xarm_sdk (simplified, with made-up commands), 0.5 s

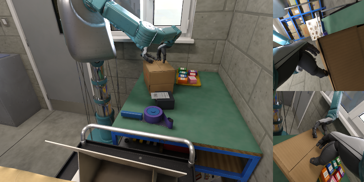R 438 -207 1062, -4 -3 -100, 2 100 -3, 50, tips 15 14 125, 22 79 126, 4 79 125. L 437 -88 1024, 54 -70 -46, 76 64 -8, 71, tips 13 -3 124, 21 -89 126, 4 -90 125. Base. Camera -119 -1125 1409, 31 81 -49, 93 -38 -3
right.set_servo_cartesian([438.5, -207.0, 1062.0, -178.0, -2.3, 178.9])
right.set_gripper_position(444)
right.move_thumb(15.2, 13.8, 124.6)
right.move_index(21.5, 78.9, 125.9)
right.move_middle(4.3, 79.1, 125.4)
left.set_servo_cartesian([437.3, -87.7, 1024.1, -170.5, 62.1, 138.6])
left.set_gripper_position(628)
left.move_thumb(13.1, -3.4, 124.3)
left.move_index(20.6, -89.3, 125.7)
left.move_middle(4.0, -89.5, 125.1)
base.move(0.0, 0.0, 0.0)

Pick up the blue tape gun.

right.set_servo_cartesian([410.7, -210.2, 1072.4, -174.3, -5.4, 199.2])
right.set_gripper_position(443)
right.move_thumb(15.1, 13.7, 124.7)
right.move_index(21.5, 78.9, 125.8)
left.set_servo_cartesian([438.5, -87.9, 1017.7, -171.4, 61.7, 138.3])
left.set_gripper_position(497)
left.move_thumb(21.8, -7.4, 124.4)
left.move_index(24.4, -85.7, 126.3)
